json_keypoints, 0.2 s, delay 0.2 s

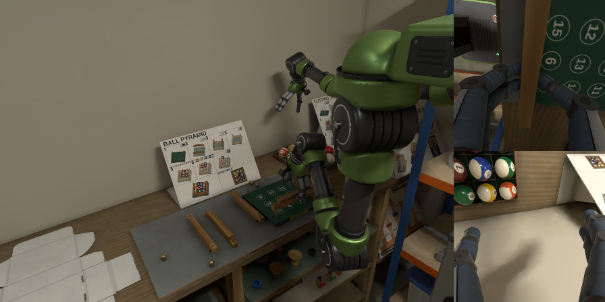R 832 -214 288, 16 31 -94, -10 95 30, 126, tips 0 -75 146, 12 74 147, -12 74 147. L 445 74 109, -5 0 -100, 100 1 -5, 15, tips 0 16 145, 12 -16 146, -12 -16 146. Base. Camera -251 716 741, 80 -42 -43, -49 -87 -8
{"right": {"points": [812.4, -251.5, 400.3, 839.2, -283.3, 266.1, 823.9, -144.7, 309.8], "thumb": [0.0, -74.9, 145.6], "index": [11.5, 73.7, 146.7], "middle": [-11.5, 73.7, 146.7]}, "left": {"points": [450.5, 74.0, 228.7, 461.8, 74.0, 108.0, 427.2, 73.7, 109.7], "thumb": [0.0, 16.0, 145.0], "index": [11.5, -15.7, 146.3], "middle": [-11.5, -15.8, 146.3]}, "base": [0.0, 0.0, 0.000]}

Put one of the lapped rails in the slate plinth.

{"right": {"points": [812.3, -251.5, 400.4, 839.2, -283.3, 266.2, 823.9, -144.7, 309.9], "middle": [-11.5, 73.6, 146.8]}, "left": {"points": [449.5, 71.9, 221.0, 455.0, 72.9, 100.7, 434.8, 72.7, 101.4], "thumb": [0.0, 3.0, 140.0], "index": [11.5, -2.8, 141.3], "middle": [-11.5, -2.9, 141.3]}, "base": [0.2, 0.2, 0.000]}
